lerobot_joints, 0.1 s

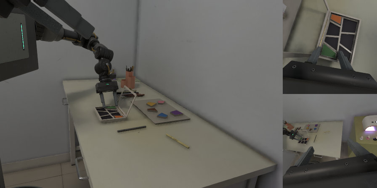R joints 99 78 -60 116 -66 21 -82, 502 -362 417, 57 60 -56, 73 -69 -1, 110. L joints 66 68 -89 124 -47 -17 -106, 434 297 32, 29 -40 -87, -86 -51 -6, 56. Torso joints 668. Camera 652 -715 420, -5 95 -30, 100 7 6
{"right_j1.pos": 98.9, "right_j2.pos": 78.5, "right_j3.pos": -59.6, "right_j4.pos": 116.4, "right_j5.pos": -65.9, "right_j6.pos": 21.4, "right_j7.pos": -81.9, "right_grip.pos": 100, "left_j1.pos": 66.0, "left_j2.pos": 68.2, "left_j3.pos": -88.6, "left_j4.pos": 124.5, "left_j5.pos": -46.5, "left_j6.pos": -16.6, "left_j7.pos": -105.9, "left_grip.pos": 51, "t1.pos": 667.5}

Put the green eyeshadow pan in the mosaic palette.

{"right_j1.pos": 98.8, "right_j2.pos": 78.4, "right_j3.pos": -59.6, "right_j4.pos": 116.3, "right_j5.pos": -65.9, "right_j6.pos": 21.4, "right_j7.pos": -81.9, "right_grip.pos": 100, "left_j1.pos": 66.7, "left_j2.pos": 68.3, "left_j3.pos": -88.3, "left_j4.pos": 124.8, "left_j5.pos": -47.3, "left_j6.pos": -16.3, "left_j7.pos": -105.1, "left_grip.pos": 58, "t1.pos": 667.5}
